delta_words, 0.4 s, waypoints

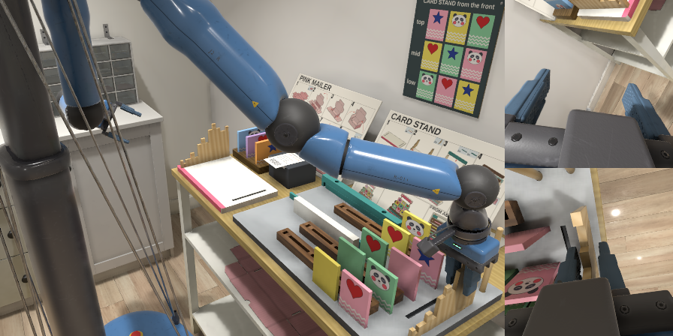R 398 567 645, 15 98 9, 52 0 -85, 26. L -428 536 1415, 86 50 11, -38 77 -52, 94. Base. Camera 666, 0 44 90, 100 1 0

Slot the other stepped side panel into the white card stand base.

R up 2 close 18 L right 0 B500500500
